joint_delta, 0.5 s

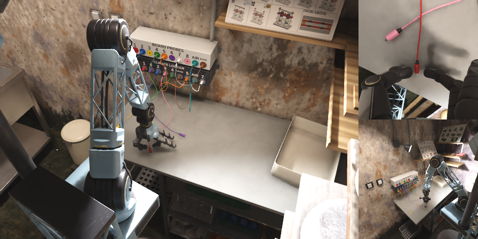R joints -30 37 -8 133 15 11 55, 488 171 30, 1 -3 -100, 68 -73 3, 24, tips 0 -25 158, 30 124 157, 0 22 160, -30 124 157. Torso joints 594. Base. Camera -249 -486 1239, 59 37 -72, 52 -85 -2

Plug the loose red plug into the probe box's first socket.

R517536521497507459493501t500500500i500500500m500500500r500501500
